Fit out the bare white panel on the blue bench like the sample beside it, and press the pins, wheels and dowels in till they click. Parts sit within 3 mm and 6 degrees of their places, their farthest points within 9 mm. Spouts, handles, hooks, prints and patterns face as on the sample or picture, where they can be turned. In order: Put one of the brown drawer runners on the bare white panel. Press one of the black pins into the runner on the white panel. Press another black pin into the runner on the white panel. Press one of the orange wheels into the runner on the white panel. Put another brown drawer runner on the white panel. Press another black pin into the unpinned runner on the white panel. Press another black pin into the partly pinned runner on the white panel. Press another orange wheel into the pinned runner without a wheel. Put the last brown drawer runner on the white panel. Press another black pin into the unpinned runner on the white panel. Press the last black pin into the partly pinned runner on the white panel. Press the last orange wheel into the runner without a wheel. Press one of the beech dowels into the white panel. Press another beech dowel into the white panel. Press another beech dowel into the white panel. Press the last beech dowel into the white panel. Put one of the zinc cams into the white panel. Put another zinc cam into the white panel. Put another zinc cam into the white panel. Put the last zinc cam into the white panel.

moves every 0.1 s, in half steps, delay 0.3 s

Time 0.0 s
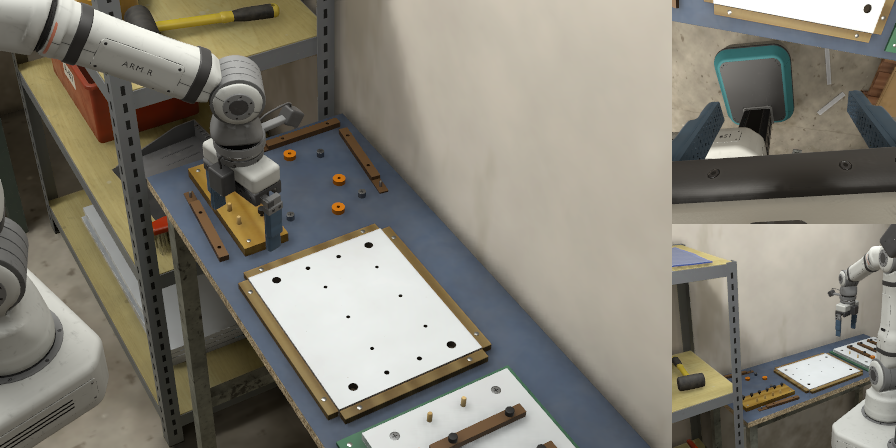C542 R468774540500600500568500427110e383679528

hold
B504500496
B513500485
B525499469
B535499454
R504502500 B541499444
B540499440
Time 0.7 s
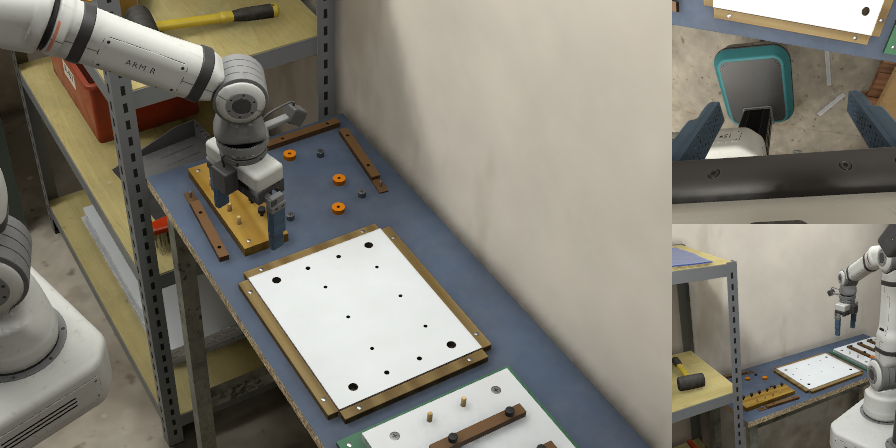C542 R470774540501600500567500426110e385679529

R500500498 B533498442
B521498454
B509497472
R496498500
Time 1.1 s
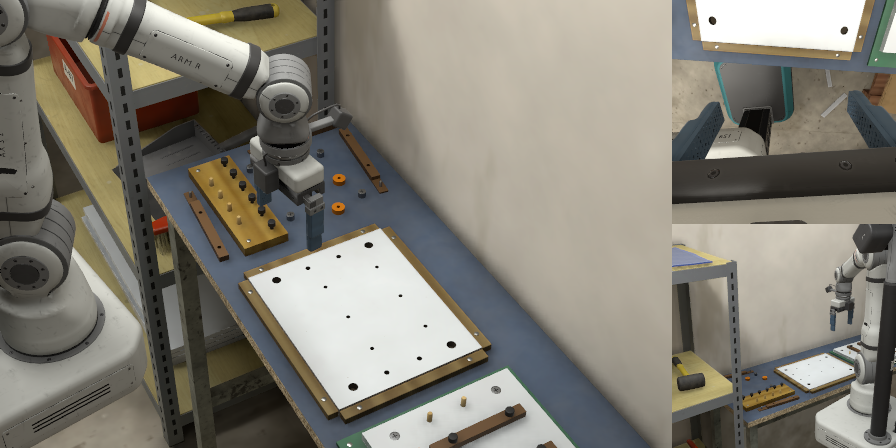C542 R485774540500600500560500420110e397679537

hold
hold
hold
hold
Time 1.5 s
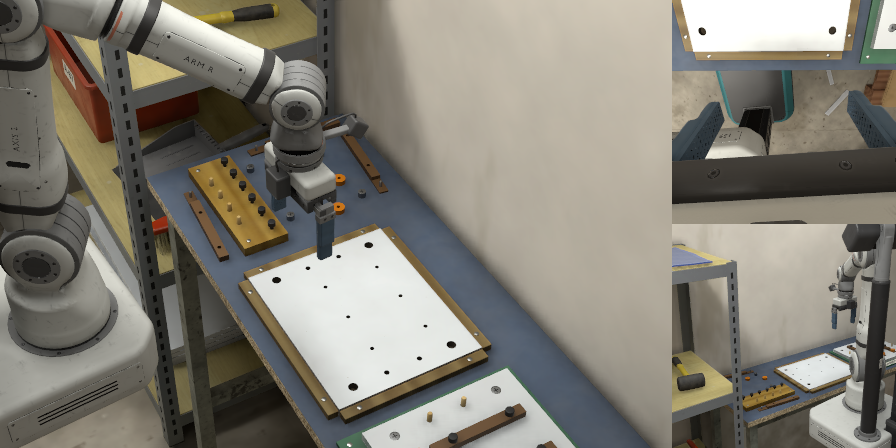C542 R487774537500600500555500416110e402679540

hold
R511500483 B500500500
R528502461500502500500
R553504427500504500500
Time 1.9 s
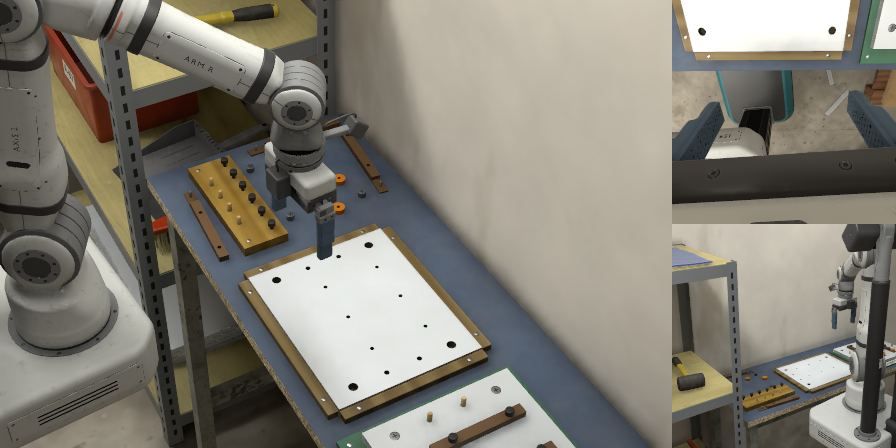C542 R487774537500600500555500416110e402679540

R571506401500504500500
R585508384500504500500
R588508378500506500500
R590508376
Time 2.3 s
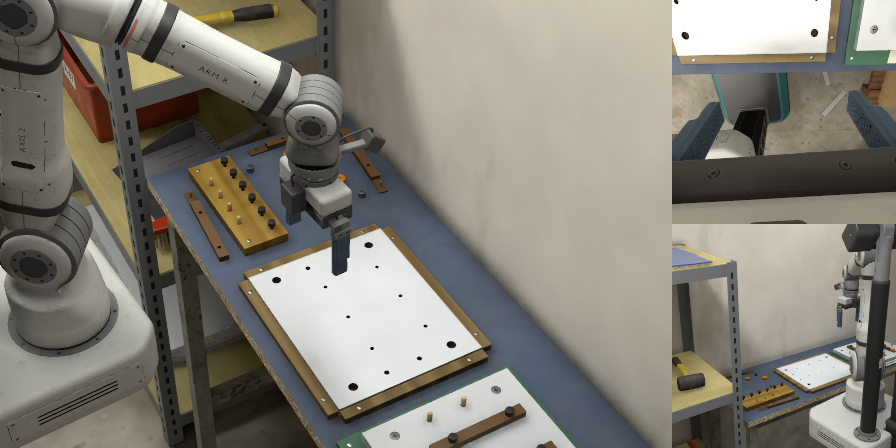C542 R494774527500600500553500415110e407679539

R588508376498504500500
R588508378498506500500
R583506386
R564506411498504498500
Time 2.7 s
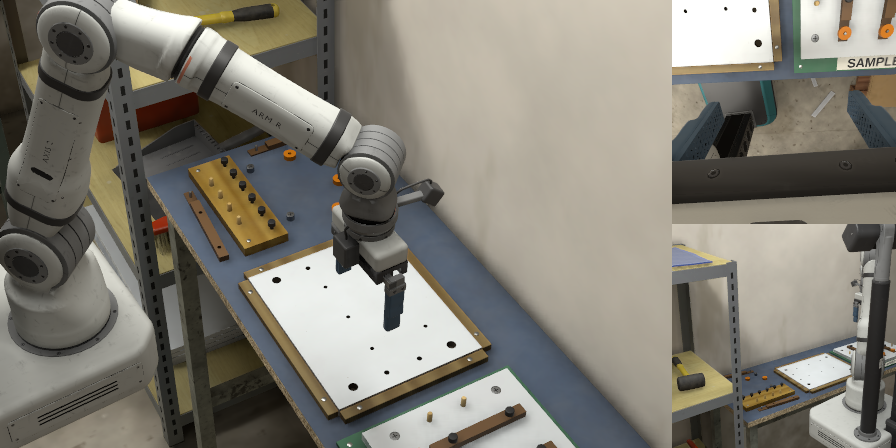C542 R512776503500600501551501414110e427684531

R543504440
R521500471
hold
hold
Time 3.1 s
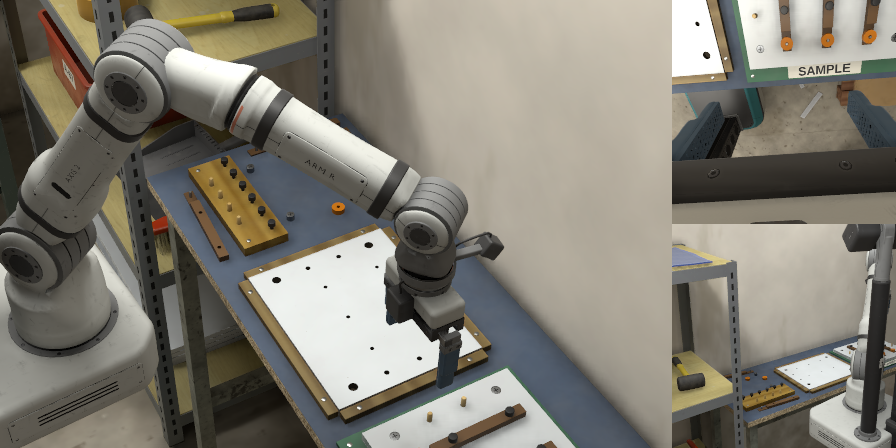C542 R526777482499600500548501412110e444693519

hold
hold
R495504516
R488510535
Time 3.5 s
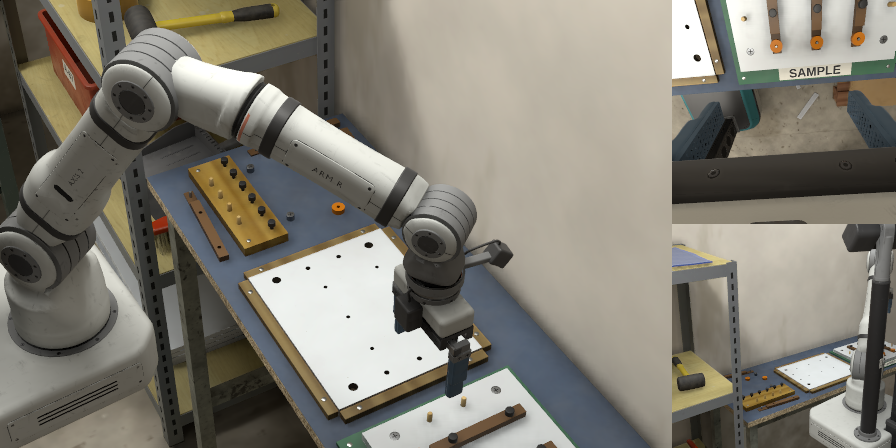C542 R528777480500600500548500412110e446695517

R475520567
R466528594
R459534612
R455536618
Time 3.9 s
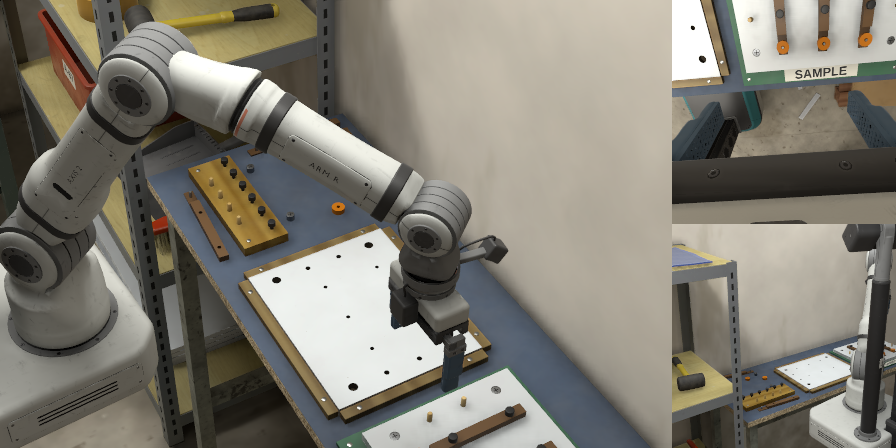C542 R526779484500600500548500412110e445694519

R454538620
R456538622
R456538622
R456538620
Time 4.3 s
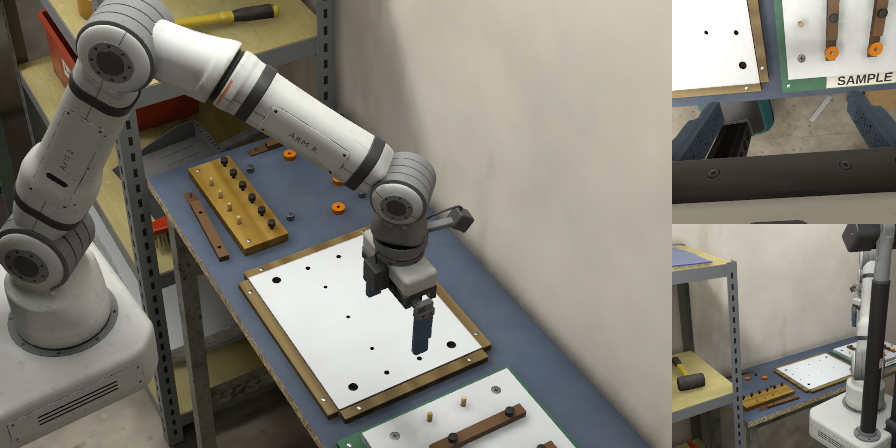C542 R518786507500600499548499412110e438689528

R456538620
R456536620
R457536616
R461534606
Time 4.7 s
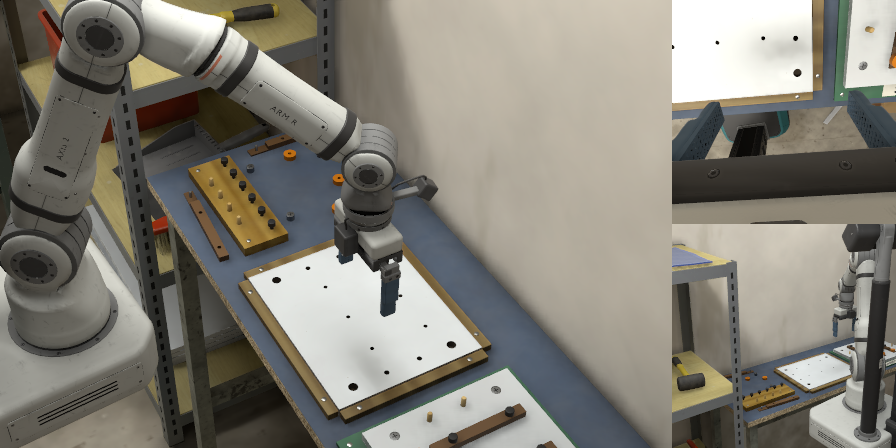C542 R509794531500600499548499412110e432685537

R472526581
R480516553
R491506524
hold
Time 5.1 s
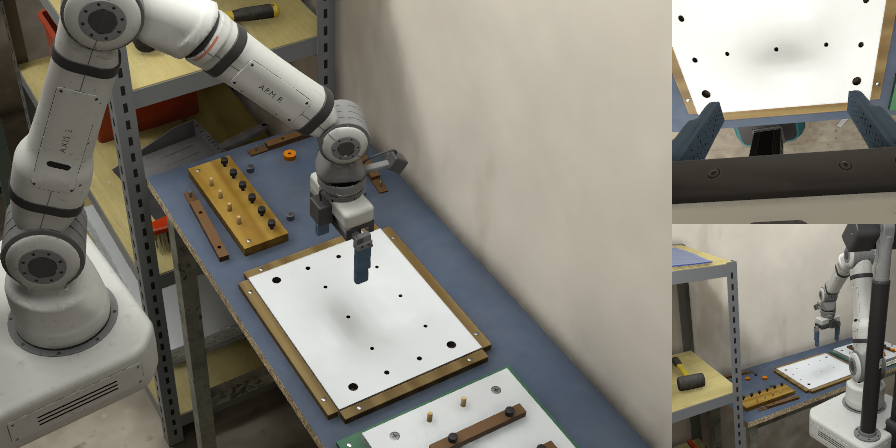C542 R501801554500600499548499412110e429684544

hold
hold
hold
R490506508500510500460
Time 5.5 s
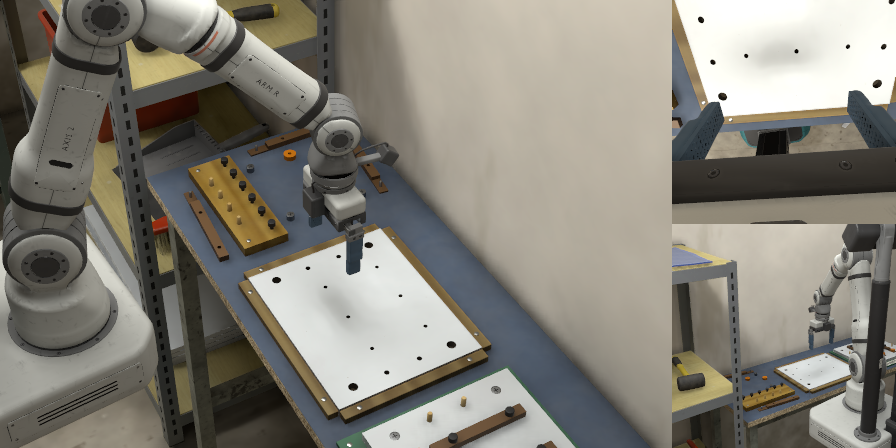C542 R499802559500600500548500412110e429684546

R477512521500524500460
R454522540500544500460
R434530555500560500460
R421536564500570500460
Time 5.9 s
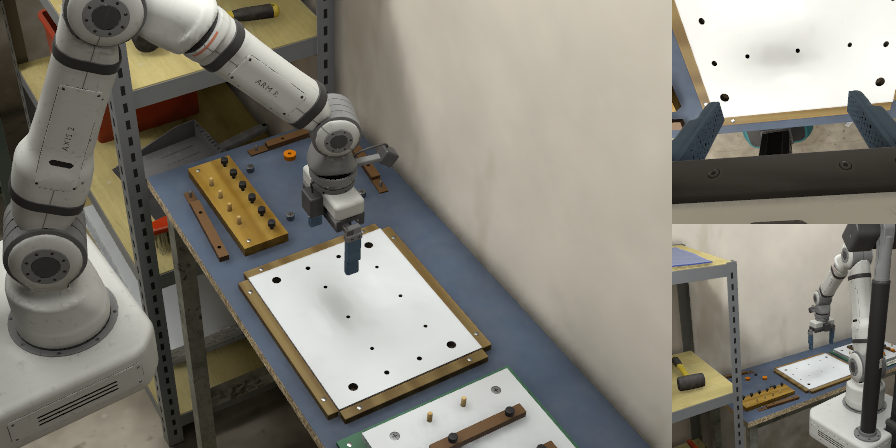C542 R498803560500600500544500410109e429684546

R417538568500576500460
R415538570500578500460
R415538570502578500460
R415540570502578500466
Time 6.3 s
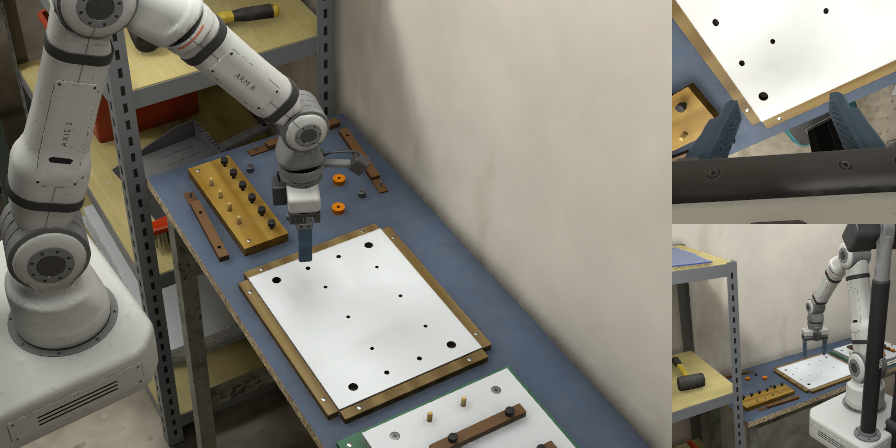C542 R485809571500600499503499400073e425684550

R415540570502578500500
R415540572500578500500
R417540570500576500500
R425540562502570502500
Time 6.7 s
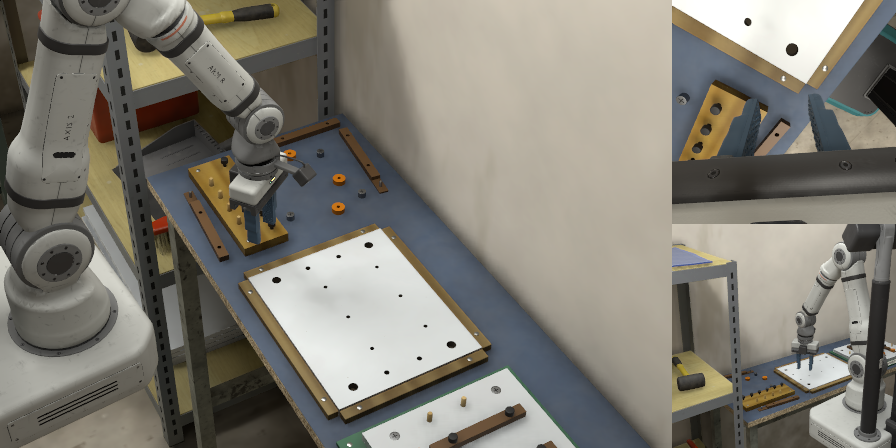C542 R468817585501600500451500413037e422683556

R438538553502558502500
R460528534502538500500
R479516519500520500500
hold
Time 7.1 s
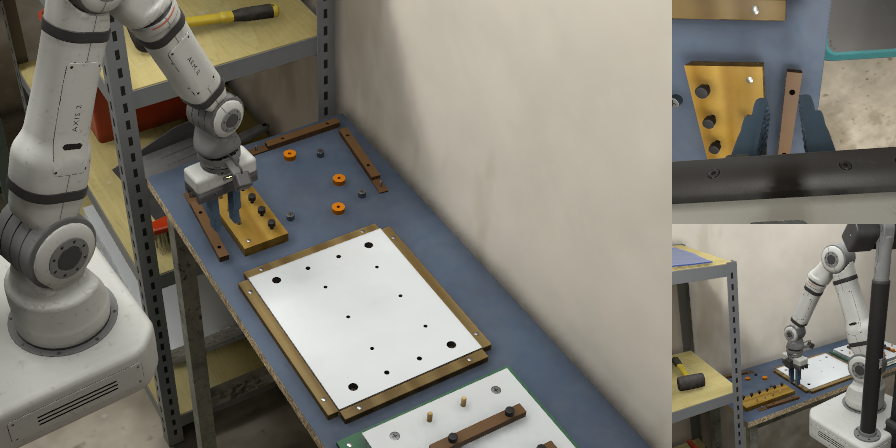C542 R452826599500600500415500448026e421685565

hold
R500500500
hold
hold
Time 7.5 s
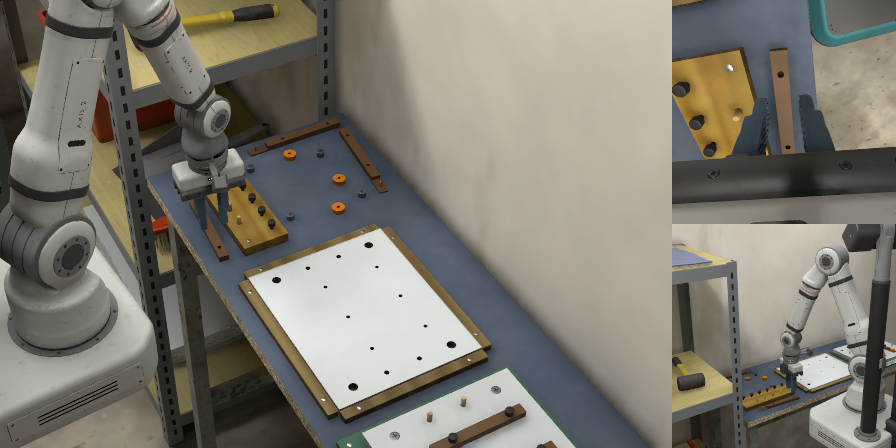C542 R448829602500600499409500459026e421687571

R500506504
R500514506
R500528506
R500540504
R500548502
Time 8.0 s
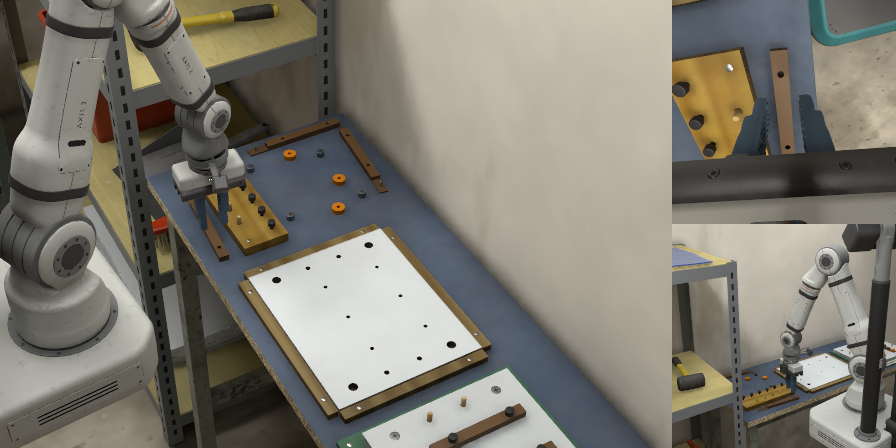C542 R448829602500600500409500459026e421687571

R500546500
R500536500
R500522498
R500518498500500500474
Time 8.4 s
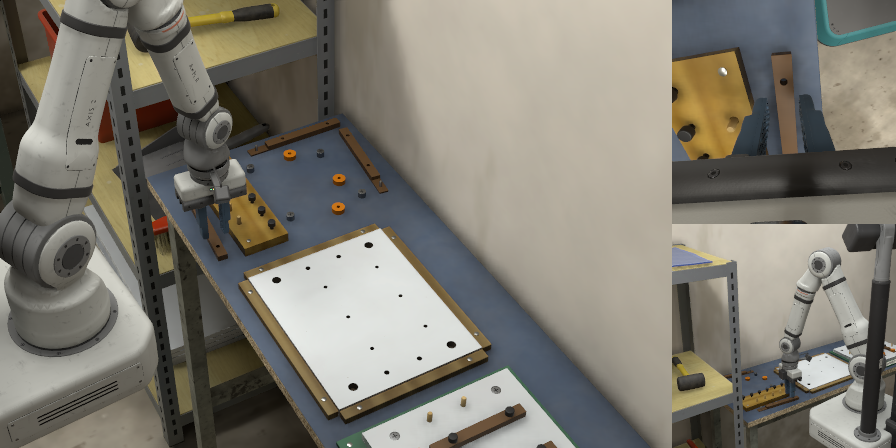C542 R448836603500600499409500459026e426691578

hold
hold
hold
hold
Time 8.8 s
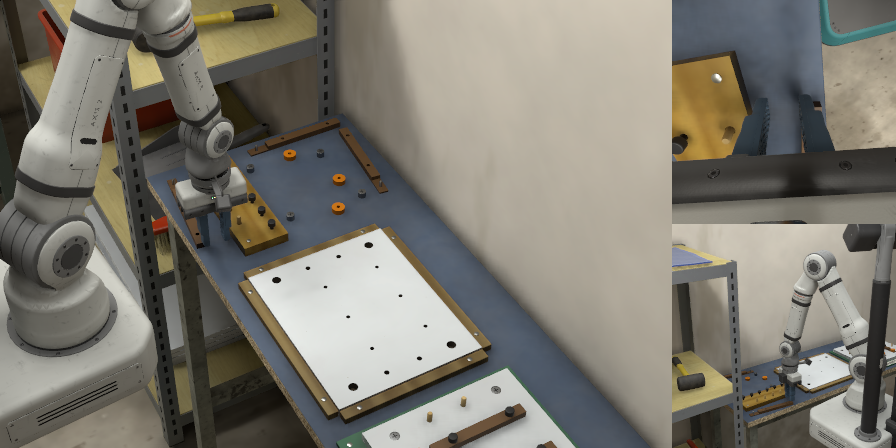C542 R448839603499600500409499459026e429693580

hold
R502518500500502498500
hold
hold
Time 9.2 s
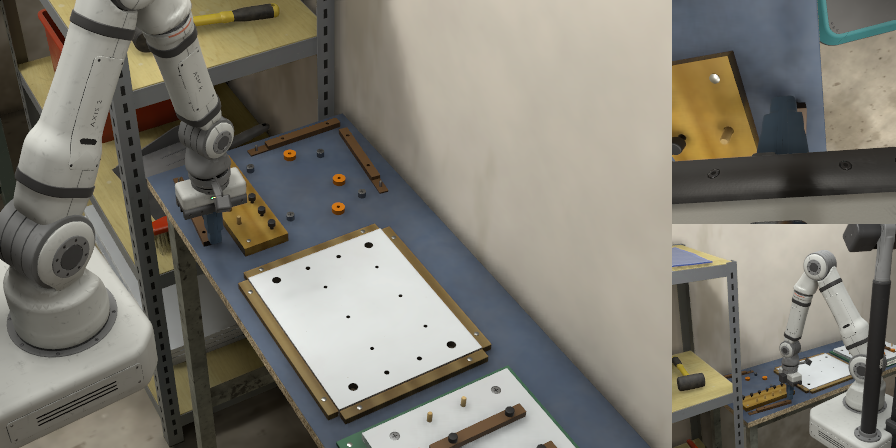C542 R448839603499600500409499459000e429693580

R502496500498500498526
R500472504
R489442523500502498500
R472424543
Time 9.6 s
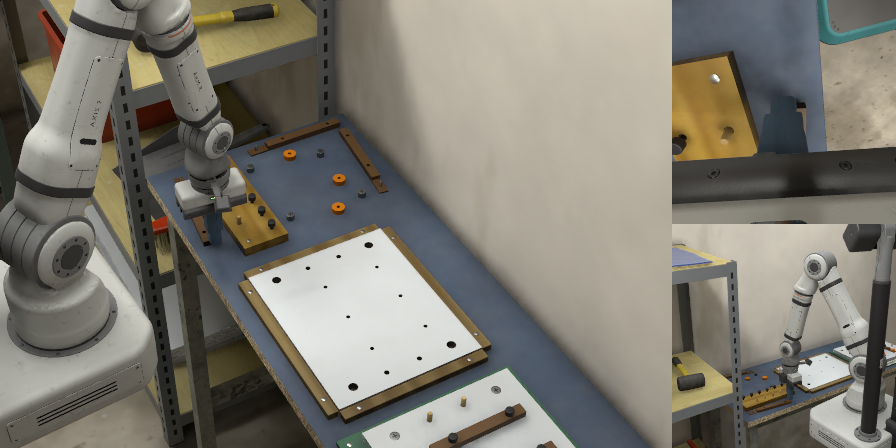C542 R448839603499600501409500459000e429693580

R455448572500506500500
R448482587500506500500
R457506570500506500500
R474508539
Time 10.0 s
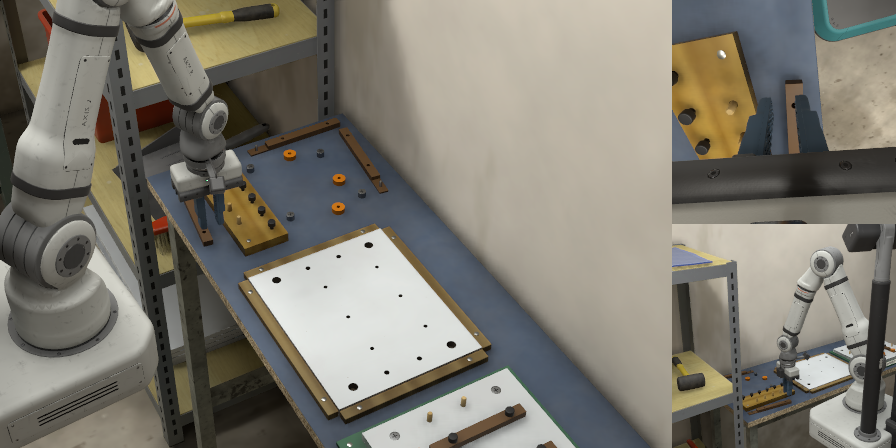C542 R446830608500600500408500460024e421688574

R491504512
hold
hold
hold
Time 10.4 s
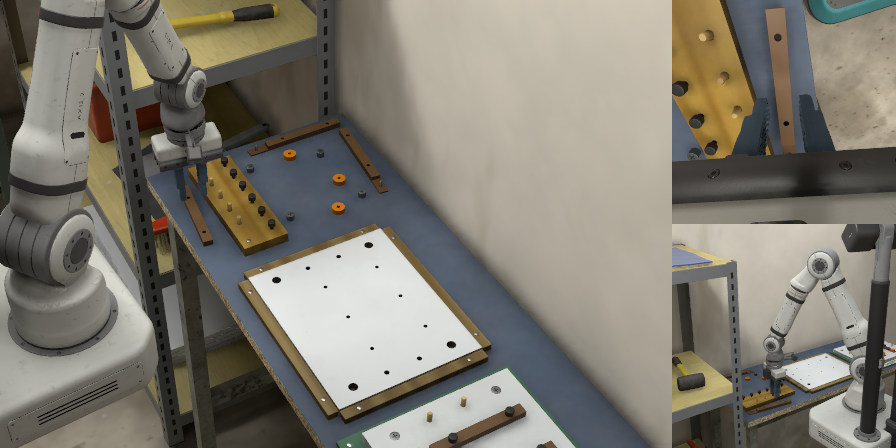C542 R438828621501600500407501464026e416689580

R502512504
R502526508
R502546508
R500558502
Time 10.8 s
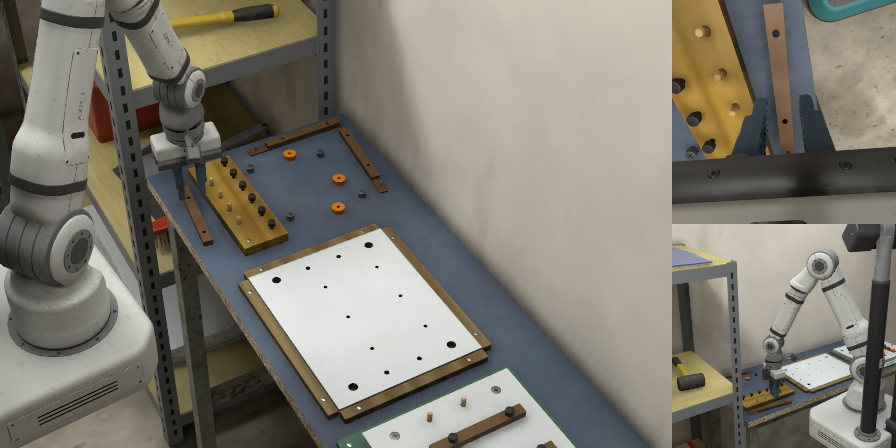C542 R437829621500600500407500464026e416689580

R500552500
R500536500
R500518500
hold
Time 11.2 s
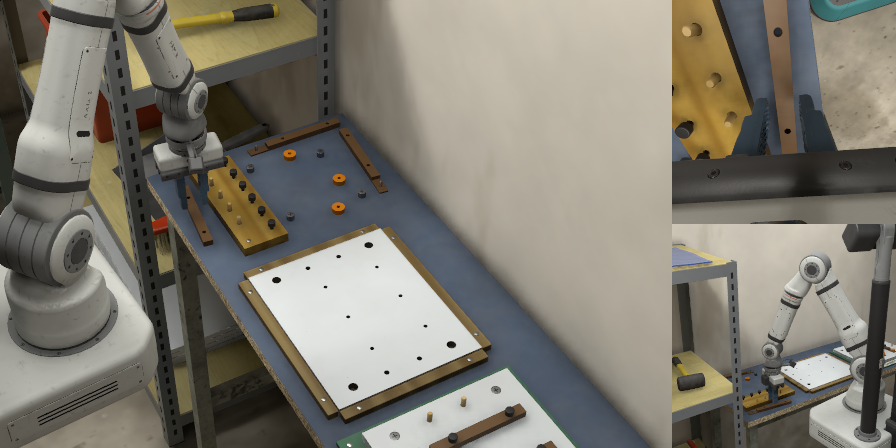C542 R438837623500600500407500464026e419694587

hold
R500500500500500502474
hold
hold
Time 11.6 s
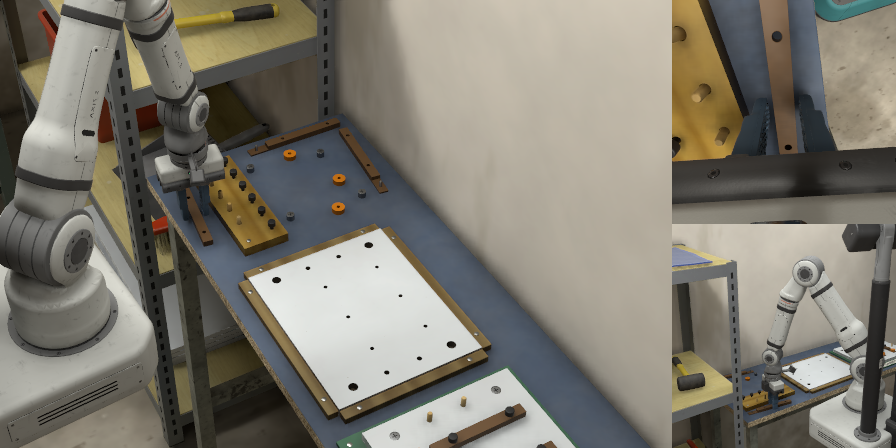C542 R438842623500600500407500464026e421697591

hold
hold
hold
hold
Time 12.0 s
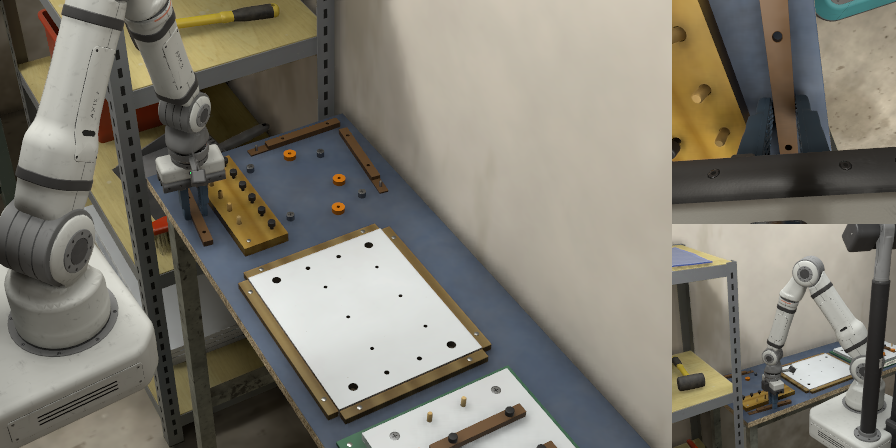C542 R438842623500600500407500464018e422697591

hold
R500484498
R502466498
R514442489500492498500
R529432477500482500500
R556446455500464500500
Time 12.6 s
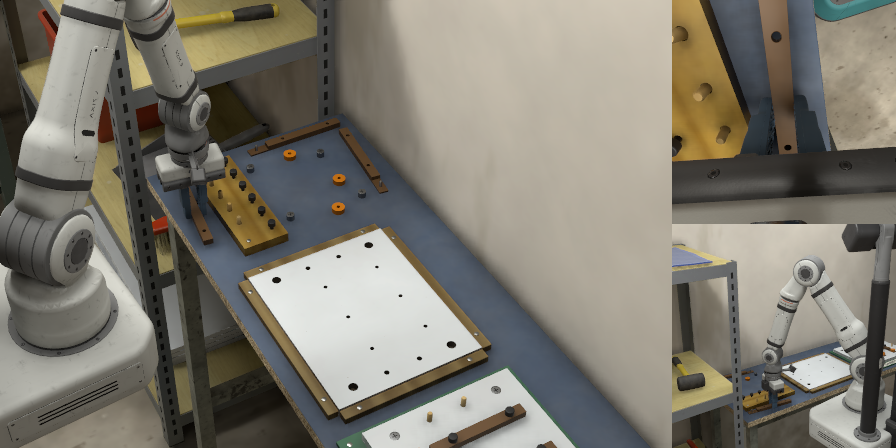C542 R438840623500600500407500464017e421696591

R581472434500448500500
R598492421498438500500
R606498415498434500500
R608500413498430498500
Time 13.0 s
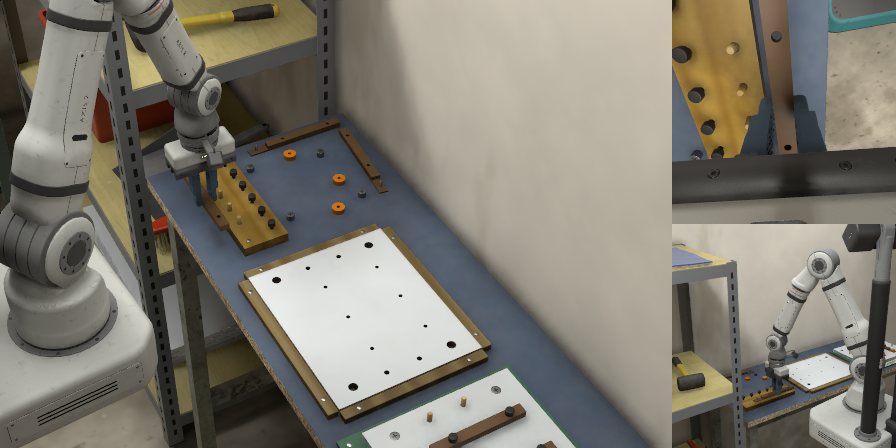C542 R446829616500600501415500448017e419690579

R610500413500430498500
R610500413500430498500
R610502413500430500500
R610502413498430498500
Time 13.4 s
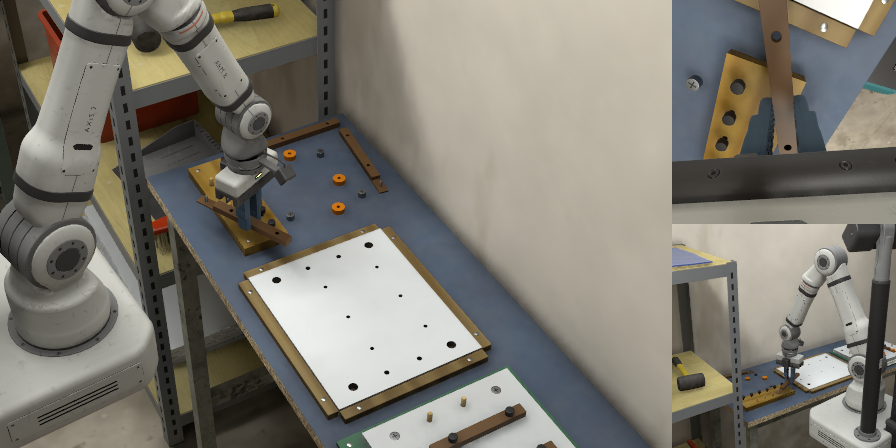C542 R467828599500600500447500415017e429689570

R610502413498430498500
R610502413498430498500
R608508413500432500500
R599520423500440500500
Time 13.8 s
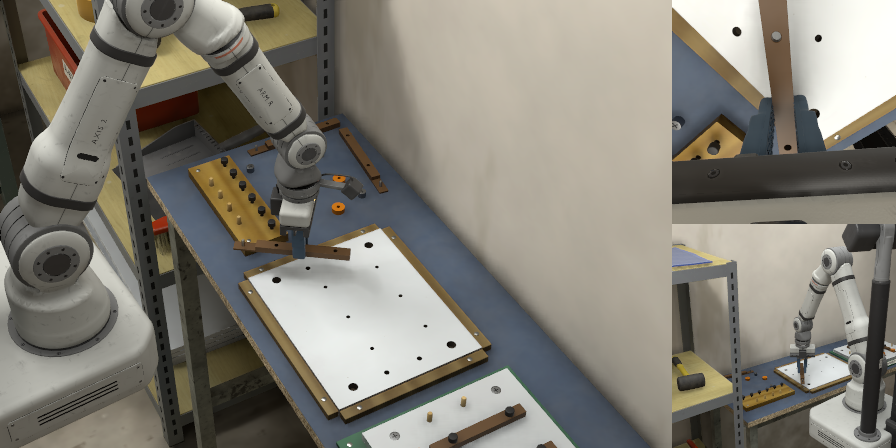C542 R489828582500600500493500400017e440692562

R581530436500450498500
R552530460498466498500
R527524479498482498500
R510512494
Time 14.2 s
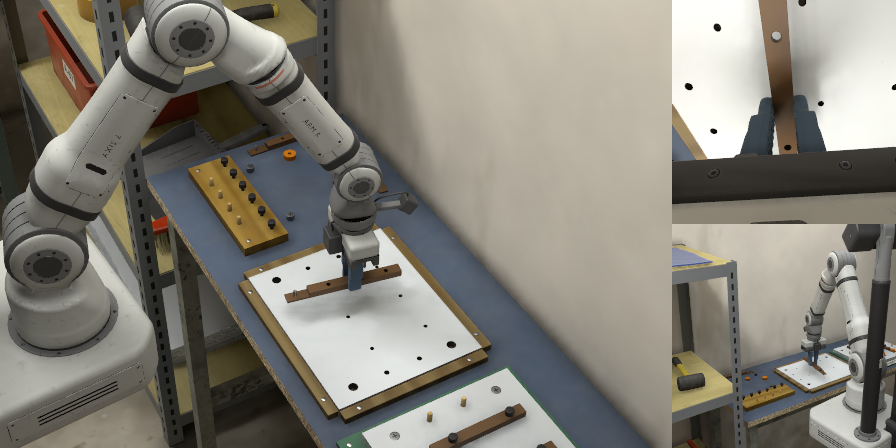C542 R509830565499600501536501407017e452697554

R504504498500498500500
hold
R500500500
hold
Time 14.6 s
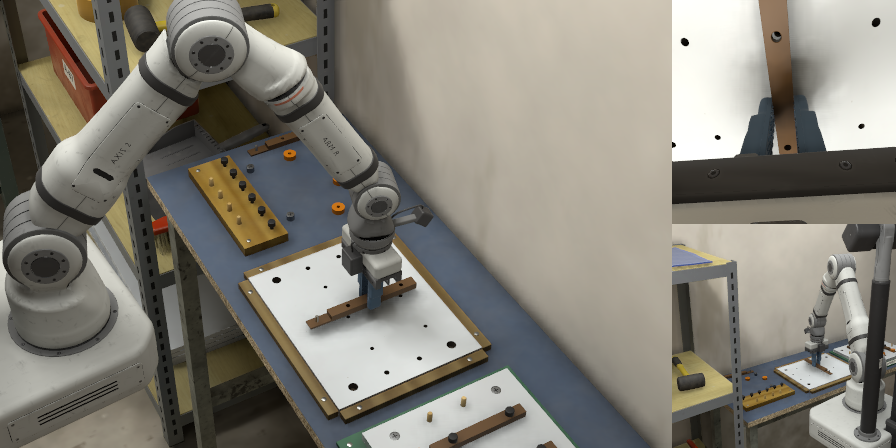C542 R514834561500600500547500412017e459702552

R498502500
R500506500
R500510498
R500512500
R500512500
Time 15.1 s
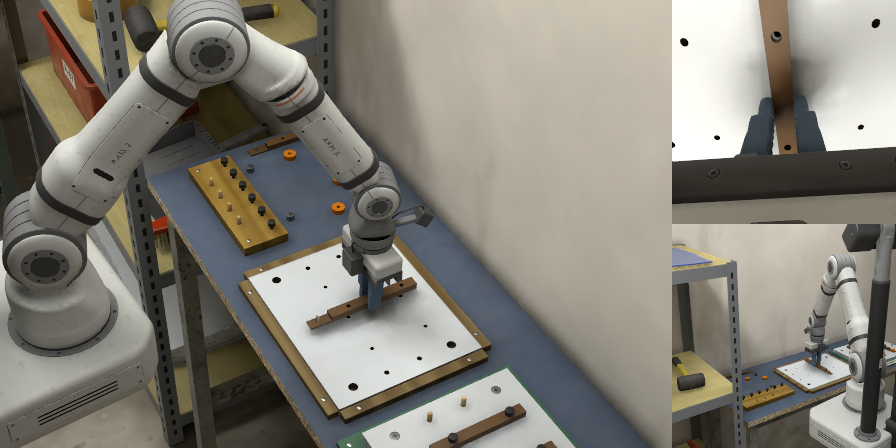C542 R514835561500600500548500412017e459702552

R500510500
R500508500
hold
hold
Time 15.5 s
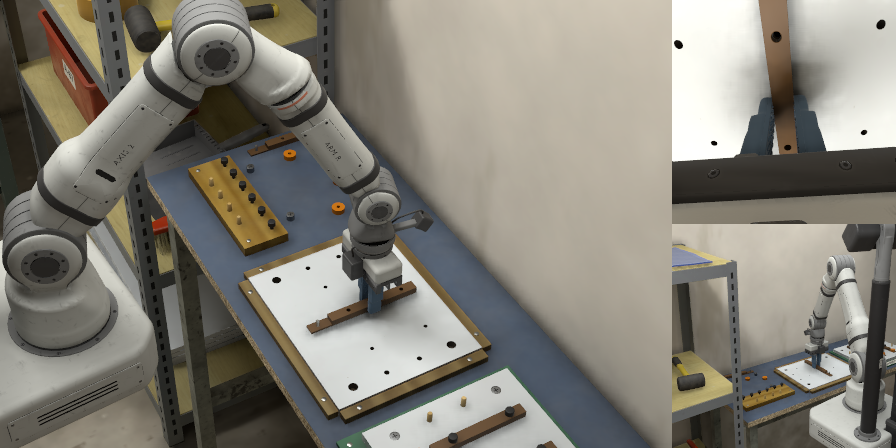C542 R514837561500600500548500412017e460703552

hold
R500500500500500500510
hold
hold
hold
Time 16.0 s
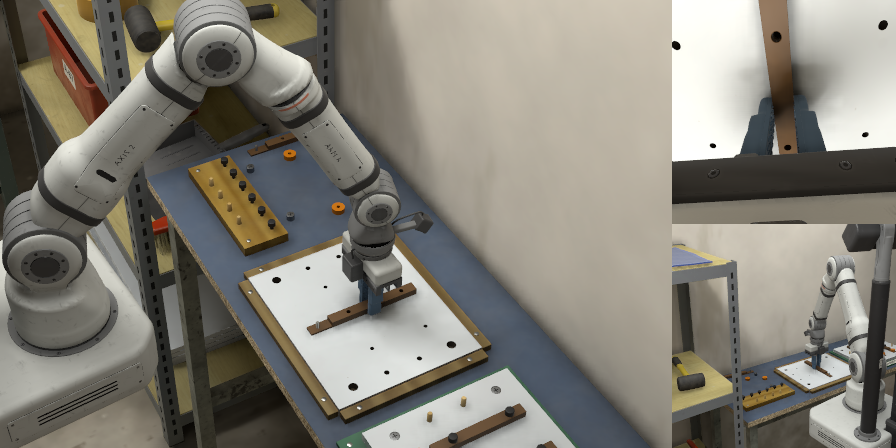C542 R514838561500600500548500412017e461703552

R500498500
R500484500
R498468502
R485450515
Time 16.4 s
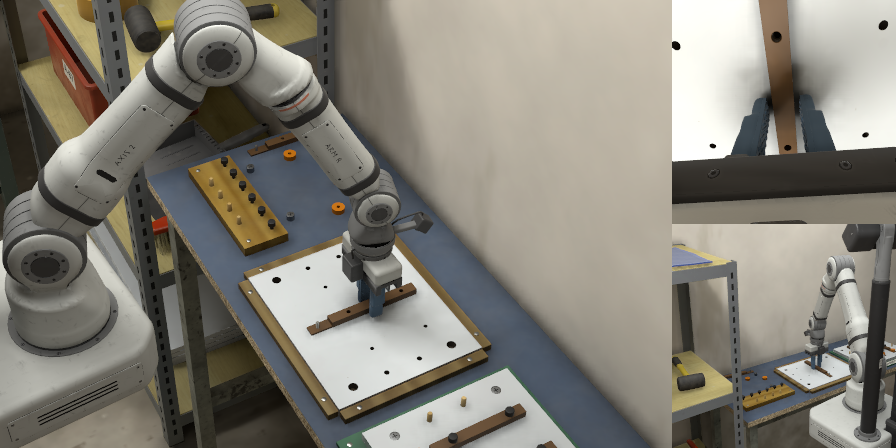C542 R514838561500600500548500412027e461703552

R468446536
R441458567
R420480592
R407494608
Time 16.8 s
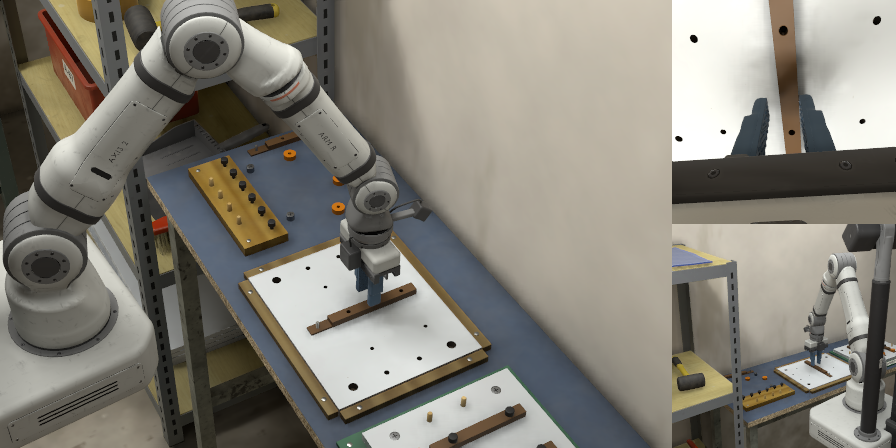C542 R513831563500600500548500412027e457700552

R403500613
R401500613
R401502611
R409504604
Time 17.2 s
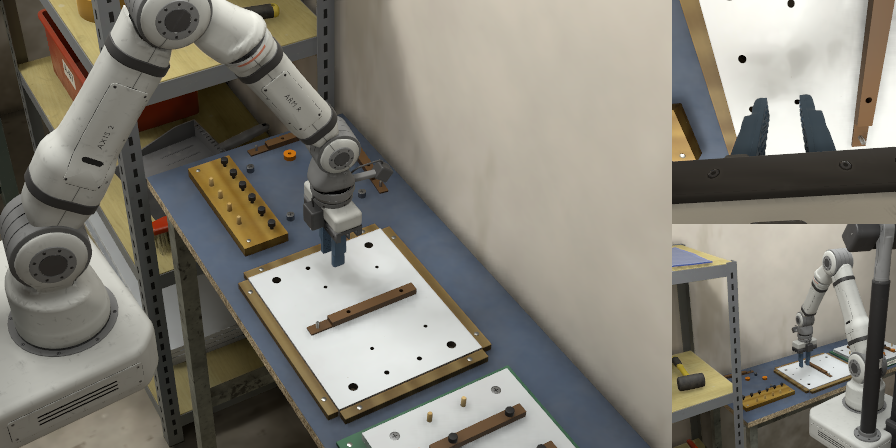C542 R497827581500600500548499412027e446694559

R422506590
R449506560
R473504531
R492502510
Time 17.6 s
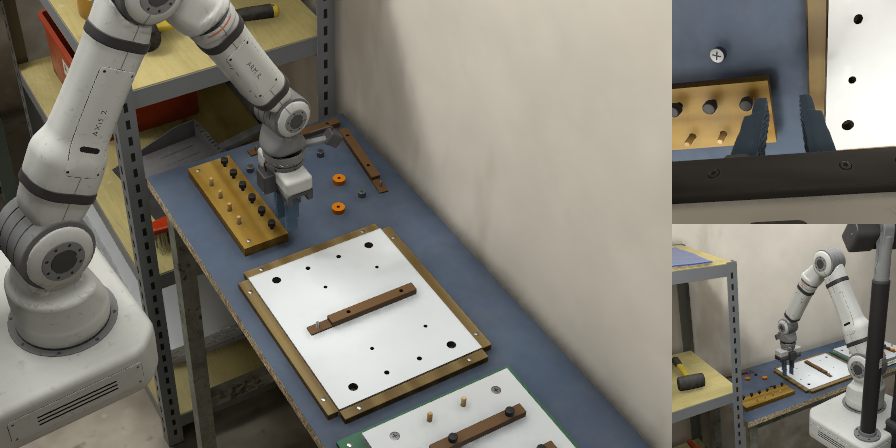C542 R478827603501600499548499412027e436692570

hold
R500500500
hold
hold
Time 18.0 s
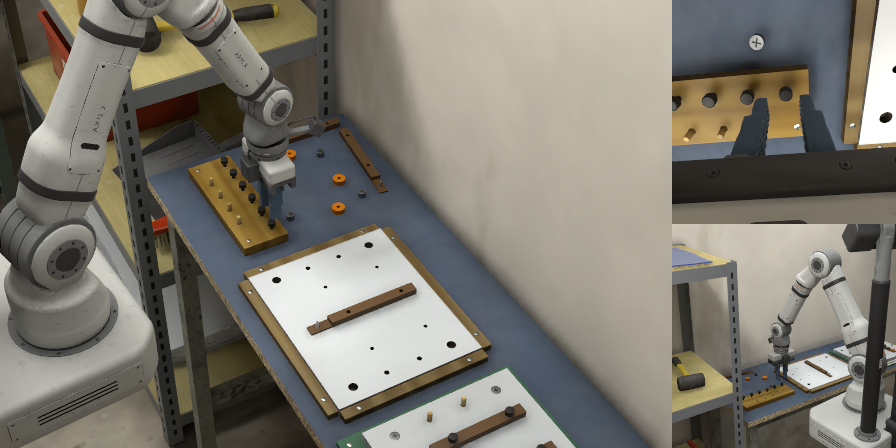C542 R473828609500600500548500412027e433692574

R500506498
R500514498
R500526496
R500532498
R500530498
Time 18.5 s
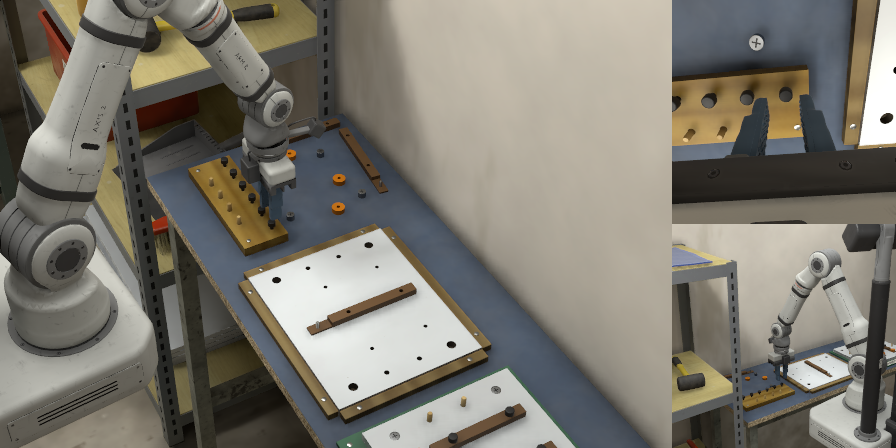C542 R473828609500600500548500412027e434693574

R500520500
hold
R500502500
hold
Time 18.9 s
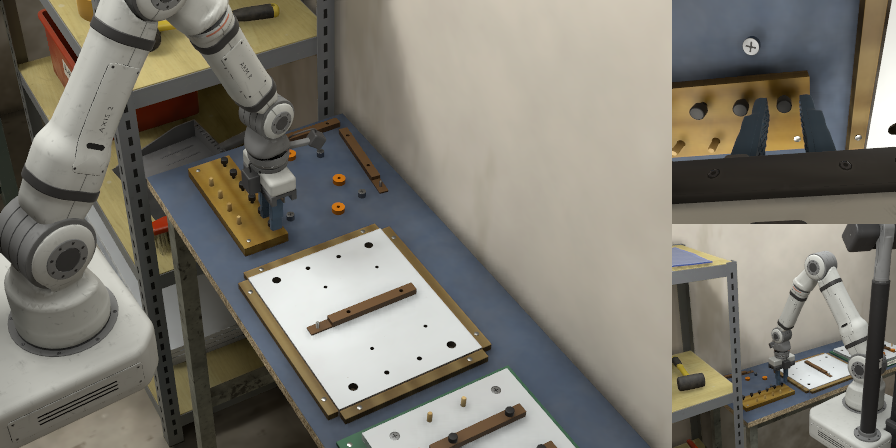C542 R473834609500600500548500412027e437695577

R500500500500500500473
hold
hold
hold
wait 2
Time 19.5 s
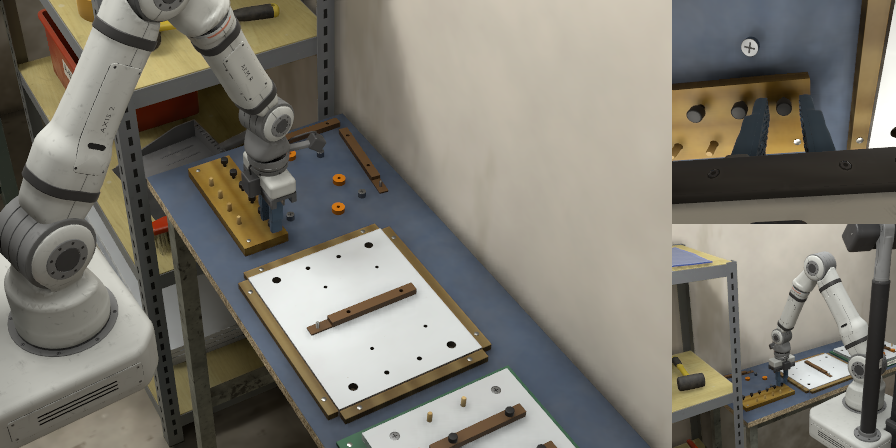C542 R473835609500600500548500412022e438696578

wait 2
R500484500
R502466498
R511444481
R524438461
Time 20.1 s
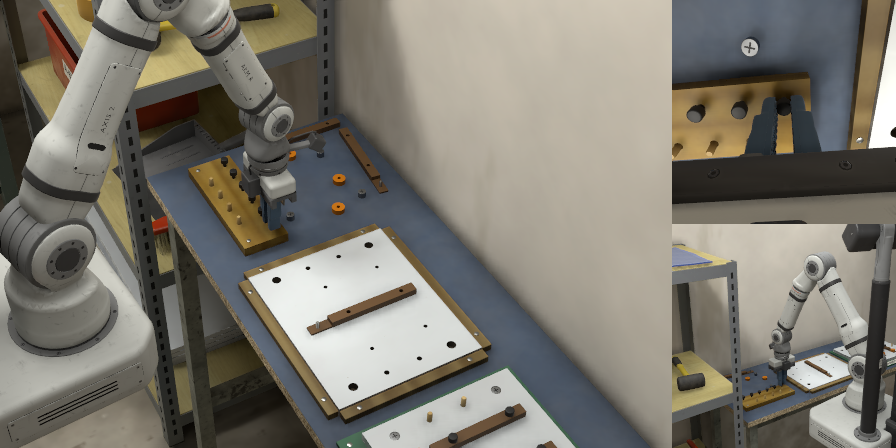C542 R473835609500600500548500412012e438696578

R545454428
R563478401
R575494382
R578498376
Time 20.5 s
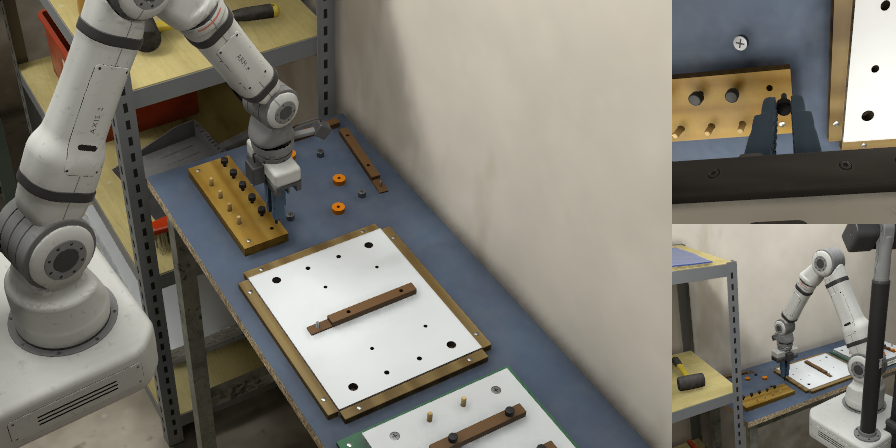C542 R476824604500600500548500412012e433691571

R578500374
R576504376
R571510385
R561514401
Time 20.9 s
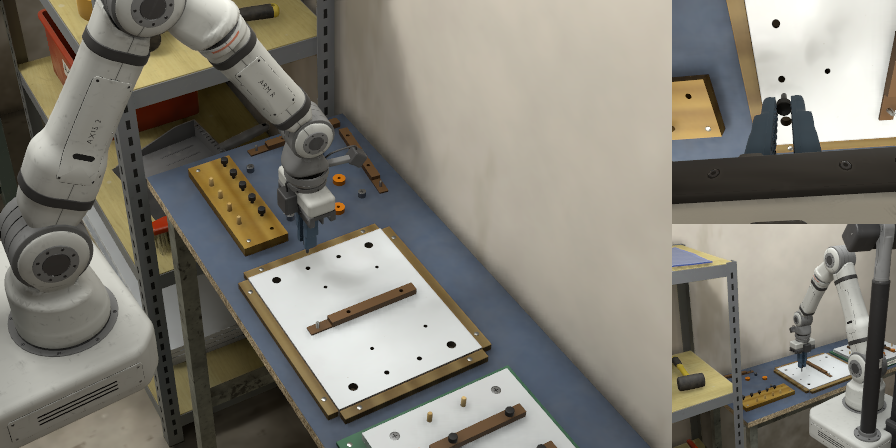C542 R491822580500600501547501412012e438690560

R541516434
R520514467
R508508490
R502502498
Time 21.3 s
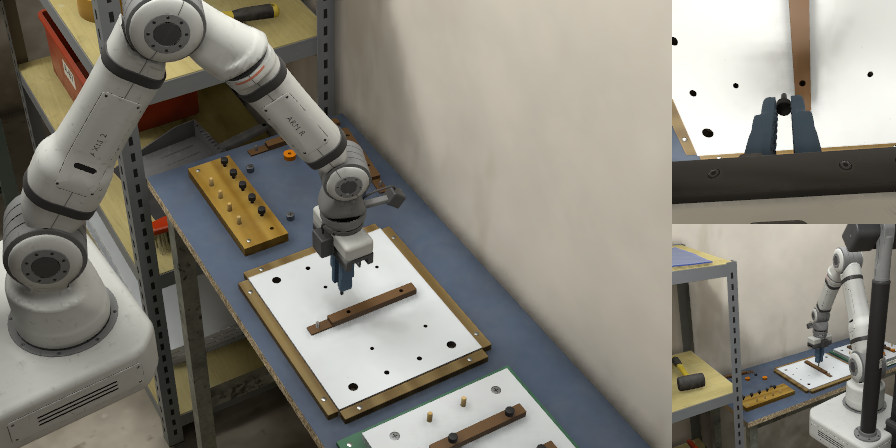C542 R504824558500600501547501412012e446692550

hold
hold
R500508502
R500518502
R502524502
